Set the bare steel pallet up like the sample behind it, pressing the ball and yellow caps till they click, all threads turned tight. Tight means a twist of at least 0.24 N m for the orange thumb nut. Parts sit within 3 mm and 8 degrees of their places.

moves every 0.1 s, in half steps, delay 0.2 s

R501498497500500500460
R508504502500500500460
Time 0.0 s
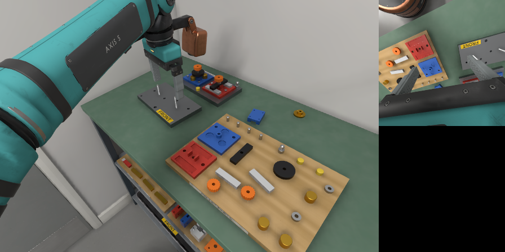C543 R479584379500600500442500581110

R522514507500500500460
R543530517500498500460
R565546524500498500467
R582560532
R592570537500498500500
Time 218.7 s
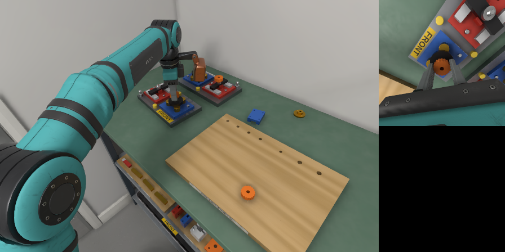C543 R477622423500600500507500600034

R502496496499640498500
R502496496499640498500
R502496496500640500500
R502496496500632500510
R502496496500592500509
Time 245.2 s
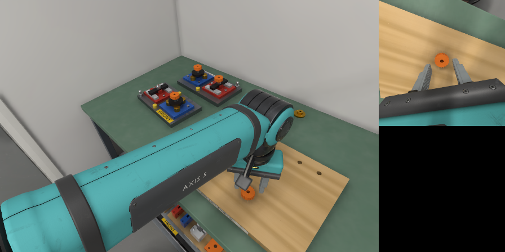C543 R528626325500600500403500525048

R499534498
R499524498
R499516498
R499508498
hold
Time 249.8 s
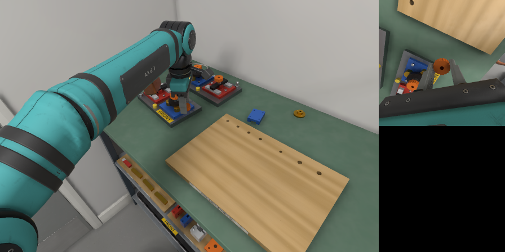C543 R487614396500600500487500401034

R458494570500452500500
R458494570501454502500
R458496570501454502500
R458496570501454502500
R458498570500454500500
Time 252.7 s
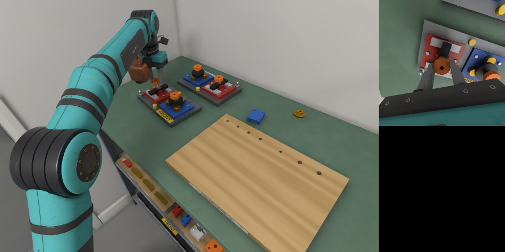C543 R457620448500600500593500463034

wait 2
R499498496
R499502496
R499508496
R499512498
hold
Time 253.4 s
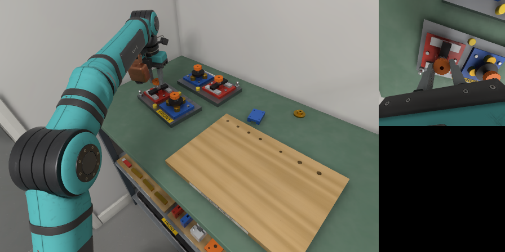C543 R457620447500600500593500463034

hold
hold
R499500498
R499494498
hold
R499494498
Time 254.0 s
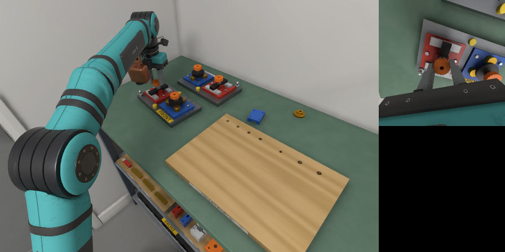C543 R457621447500600500593500463034

R499500498
R499506498
R499508498
hold
hold
R498500497500546500500
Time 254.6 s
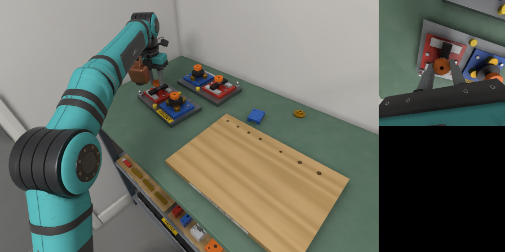C543 R457622448500600500593500463034

R498500497500592500500
R498500497500626500500
R498500497500636500500
R498500497500640500500
R498500497500640500500
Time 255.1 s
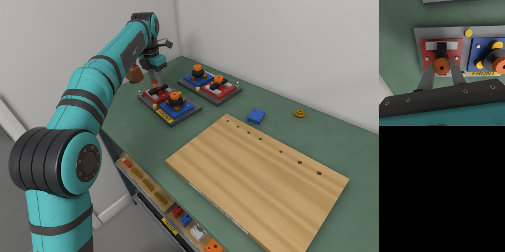C543 R457622448500600500563500422034

R498500497500640500500
R498500497500640500500
R498500497500642500500
R498500497500642500500
R498500497500640500500
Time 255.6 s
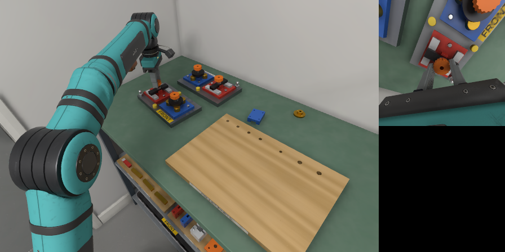C543 R457622448500600500474500403034

R498500497500640500500
R498500497500640500500
R498500497500640500500
R498500497500640500500
R498500497500642500500
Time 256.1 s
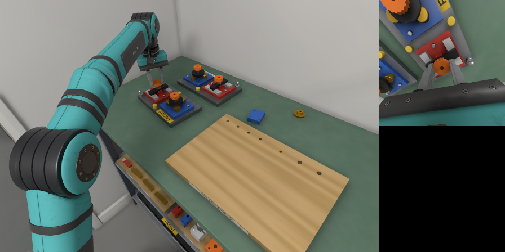C543 R457622448500600500403500474034

R498500497500642500500
R498500497500640500500
R498500497500640500500
R498500497500640500500
R498500497500640500500
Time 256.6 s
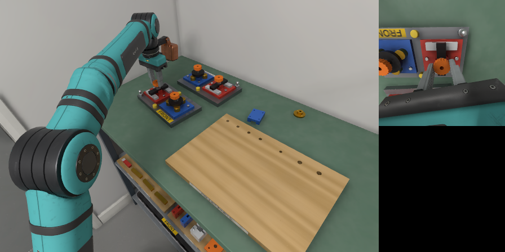C543 R457622448500600500429500570034

R498500497500640500500
R498498497500640500500
R498498497500642500500
R498498497500642500500
R498498497500640500500
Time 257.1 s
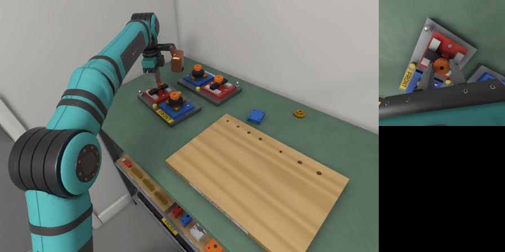C543 R457622448500600500535500594034

R498498497500640500500
R498498497500632500510
R498498497500594500500
R501498497
hold
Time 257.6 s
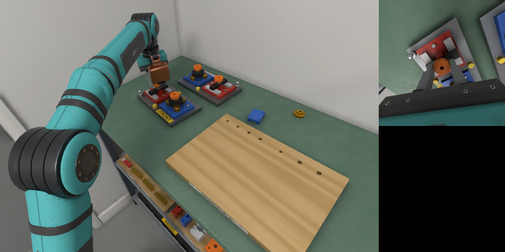C543 R457622448500600500598500519044

hold
hold
hold
R498496497500454500500
R498496497500408500500
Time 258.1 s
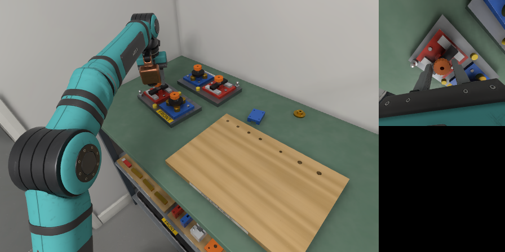C543 R457623448500600500600500506044

R499496498500372500500
R501496497500364500500
R501496497500362500500
R501496497500360500500
R501496497500360500500
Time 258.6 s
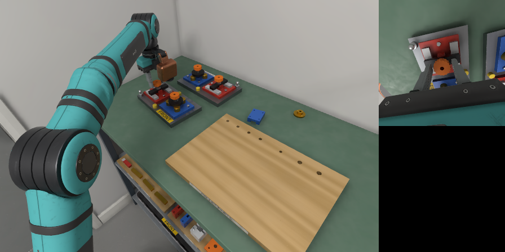C543 R457623448500600500570500572044

R499498498500360500500
R498496497501362502500
R498496497501362502500
R499496496503360501500
R501496497503360501500
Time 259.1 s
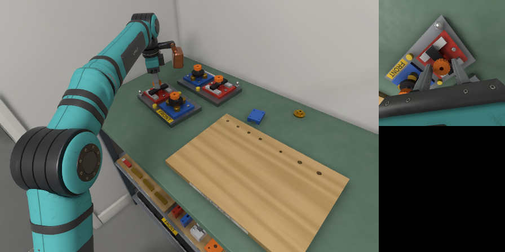C543 R457623448500600499473501596044

R501496497502360499500
R501496497500362500500
R501498497500362500500
R501498497501362502500
R501496497501360502500
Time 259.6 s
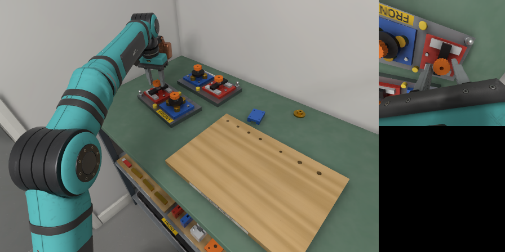C543 R457622448500600500403500525044

R499496496500360500500
R498496497500360500500
R498496497500362500500
R501496497500362500500
R501496497500362500500
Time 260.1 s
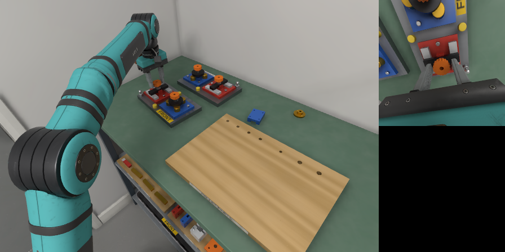C543 R457623448500600500438500422044

R501498497500360500500
R499498498498360501500
R501498497498360501500
R501496497500362500500
R501496497500362500500
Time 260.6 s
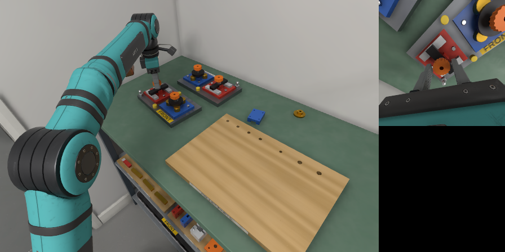C543 R457623448500600500527500404044

R498494497500370500500
R499496498500408500500
R499498498500452500500
hold
R501496497500496500460
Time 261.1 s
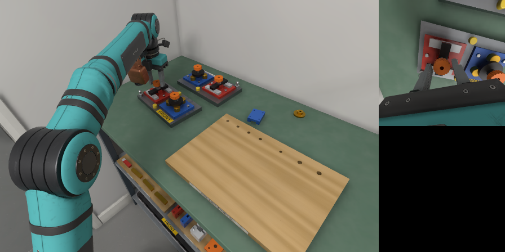C543 R457623448500600500593500463044

R499496496500500500460
R499496496500500500462
hold
R499496496500508500500
R499496496500548500500
R499496496500592500500
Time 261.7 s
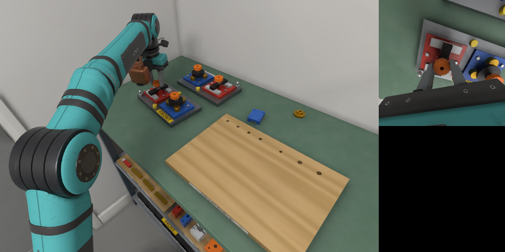C543 R457623448500600500593500464035

R501496497500624500500
R501496497500636500500
R501496497500640500500
R499496496500640500500
R499496496500640500500
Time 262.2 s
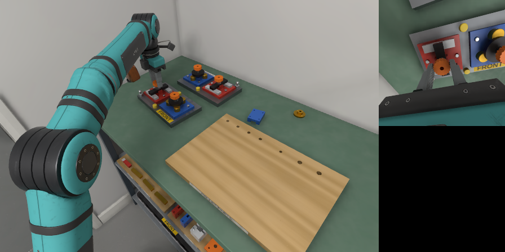C543 R457623448500600500554500416035

R499496496500640500500
R499496496500638500500
R499496496500638500500
R499496496500638500500
R499496496500640500500
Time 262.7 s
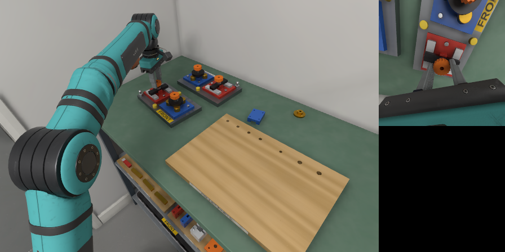C543 R457623448500600500445500416035

R499496496500640500500
R499496496500640500500
R499496496500640500500
R499496496500640500500
R499496496500638500500
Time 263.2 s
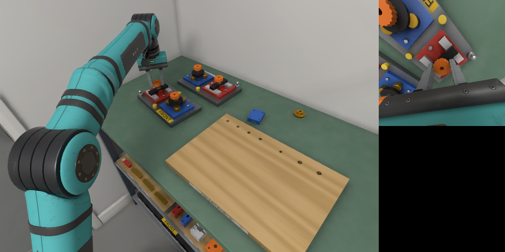C543 R457623448500600500400500506035

R499496496500638500500
R501496497500638500500
R501496497500640500500
R501496497500640500500
R499496496500640500500
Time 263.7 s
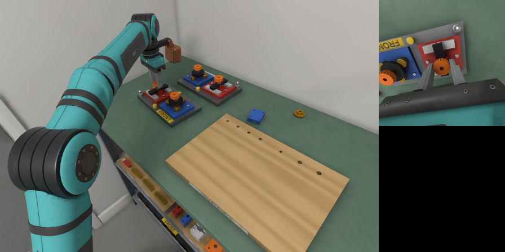C543 R457623448500600500454500589035

R499496496500640500500
R499496496500638500500
R499496496500638500500
R499496496500638500500
R501496497500640500500
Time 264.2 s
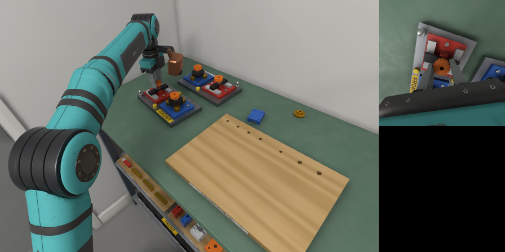C543 R457623448500600500554500584035

R501496497500632500510
R501496497500594500509
hold
hold
hold
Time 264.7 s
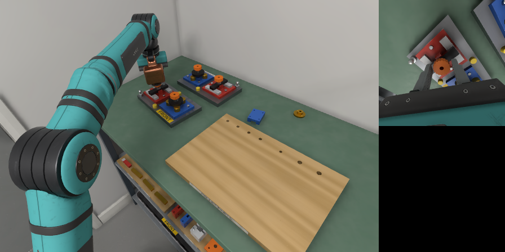C543 R457623448500600500600500509044

hold
R498496497500454500500
R498496497500408500500
R498496497500372500500
R501496497501362502500
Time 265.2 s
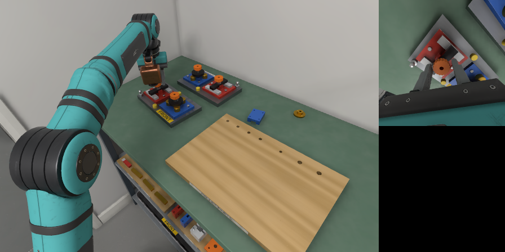C543 R457623448500600500599500512044

R501498497501360502500
R501498497502362499500
R499496498502362499500
R498496497502362499500
R499496496500360500500
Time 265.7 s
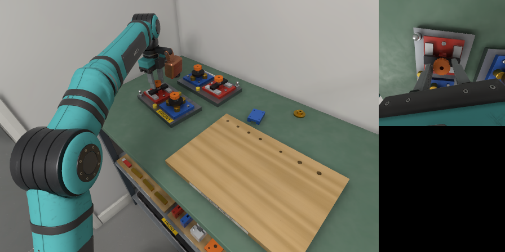C543 R457623448500600500535500594044

R501496497500360500500
R501496497500360500500
R499496498501362502500
R499496498501362502500
R501496497501362502500
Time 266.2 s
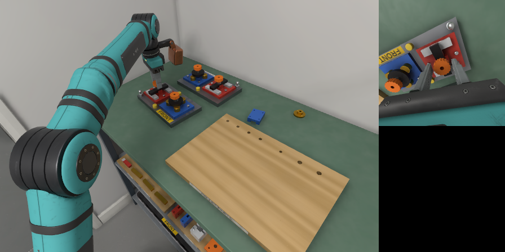C543 R457623448500600499436501577044

R501496497503360501500
R499496496503360501500
R499496496500360500500
R499498496500362500500
R499498498500362500500
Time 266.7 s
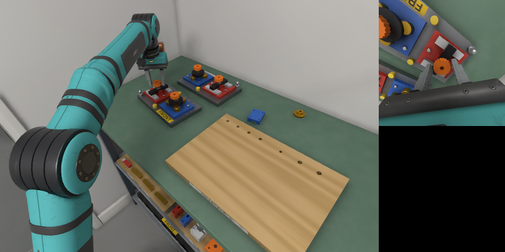C543 R457623448500600500400500494044

R501496497500362500500
R501496497500360500500
R501496497500360500500
R499498498500360500500
R499496498500362500500
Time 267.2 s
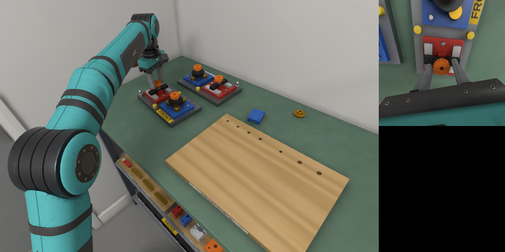C543 R457623448500600500455500411044

R499496498498362501500
R501496497498362501500
R501498497500360500500
R499496496500368500500
R499496496500408500500
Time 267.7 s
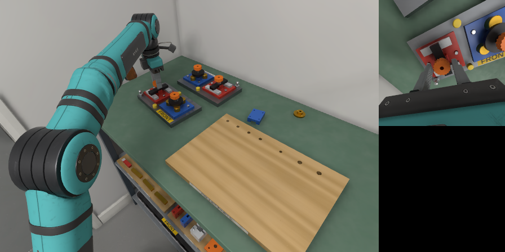C543 R457623448500600500555500416044

R499496498500452500500
R499498498
R499496498500498500460
R499496496500500500460
R501496497500500500464
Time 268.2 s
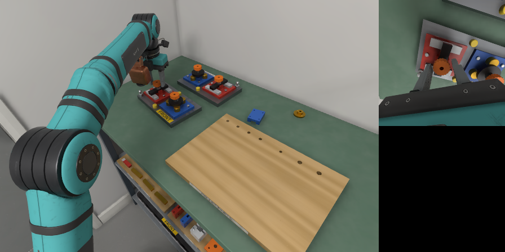C543 R457623448500600500593500464044

hold
R501496497500508500500
R501496497500548500500
R501496497500592500500
R501496497500624500500
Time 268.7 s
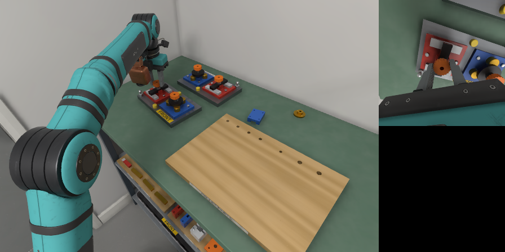C543 R457623448500600500592500462035

R501496497500636500500
R501496497499638498500
R501496497499640498500
R501496497500640500500
R501496497500640500500
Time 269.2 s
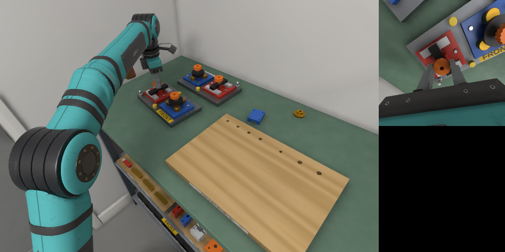C543 R457623448500600500526500403035

R501496497500640500500
R501496497500640500500
R501496497500640500500
R501496497500640500500
R501496497500640500500
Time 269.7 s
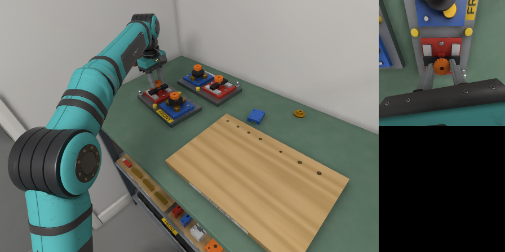C543 R457623448500600500422500437035

R501496497498640501500
R501496497498640501500
R501496497500640500500
R501496497500640500500
R501496497500640500500
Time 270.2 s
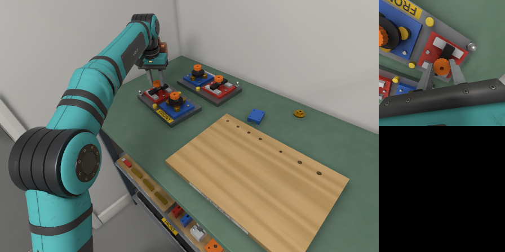C543 R457623448500600500403500526035

R501496497500638500500
R501496497500638500500
R501496497500638500500
R501496497500640500500
R501496497500640500500
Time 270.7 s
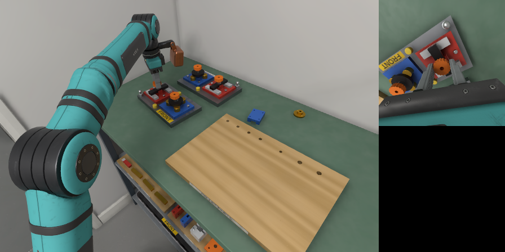C543 R457623448500600500484500599035

R501496497500640500500
R501496497500640500500
R501496497500640500500
R501496497500638500500
R501496497500630500510
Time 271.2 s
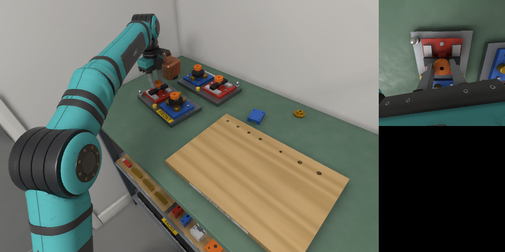C543 R457623448500600500578500563035

R501496497500592500509
R499496496500548500500
R498498497500516500500
hold
hold
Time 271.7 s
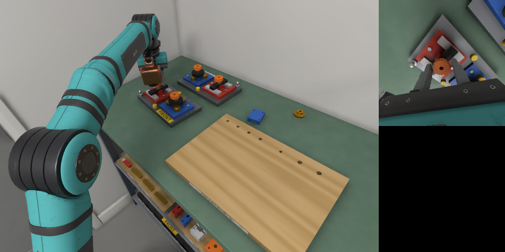C543 R457623448500600500600500507044

R501496497
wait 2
R501496497500454500500
R499496498500408500500
R499496498500372500500
R498498497500362500500
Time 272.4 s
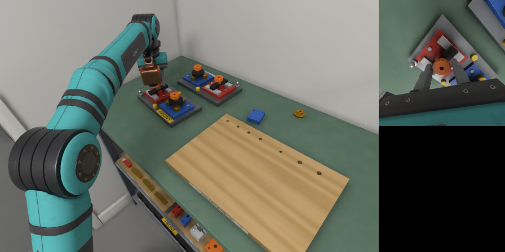C543 R457623448500600500598500519044

R499498496500360500500
R499496496500360500500
R501496497502362499500
R499496498502362499500
R499496498503362501500
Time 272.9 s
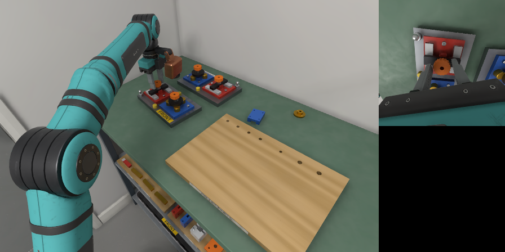C543 R457623448500600499534501594044

R501496497500360500500
R501496497500360500500
R499496496500360500500
R498496497501362502500
R499496496501362502500
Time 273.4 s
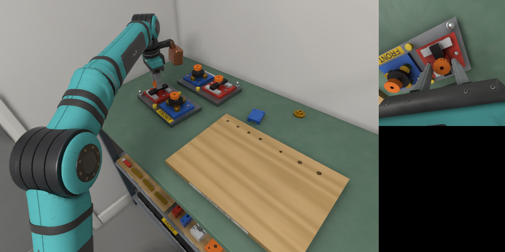C543 R457623448500600499436501577044

R501496497501362502500
R501498497500360500500
R499496498500360500500
R499498498501360502500
R501496497501362502500
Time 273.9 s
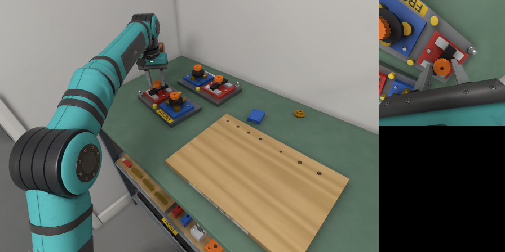C543 R457623448500600500401500483044

R501496497501362502500
R501496497500362500500
R499496498500360500500
R501498497500360500500
R499496496500360500500
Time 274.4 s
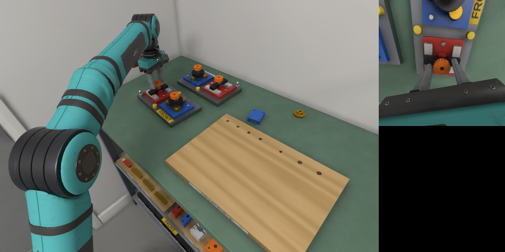C543 R457623448500600500455500411044

R499496496500362500500
R499496498500362500500
R499498498500362500500
R499498498500368500500
R499496496500406500500
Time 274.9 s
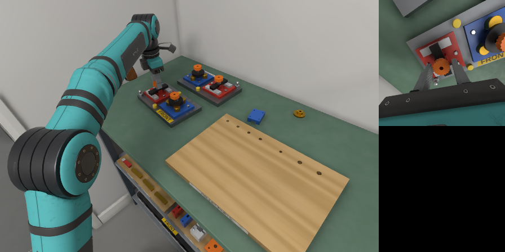C543 R457623448500600500555500416044

hold
hold
R499496498500498500460
R499498498500500500460
R499498498500500500460
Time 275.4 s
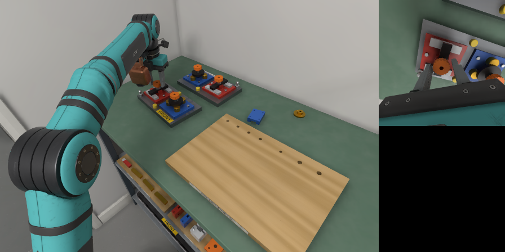C543 R457623448500600500593500464044

R501498497500500500490
R501498497500508500490
R501498497500546500490
R501498497500592500500
R501498497499624498500
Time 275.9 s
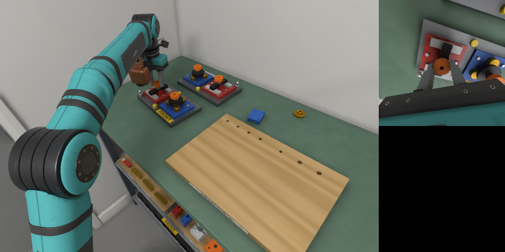C543 R457623448500600500593500463034

R501498497500636500500
R501498497500638500500
R501498497500638500500
R501498497500640500500
R501498497500640500500
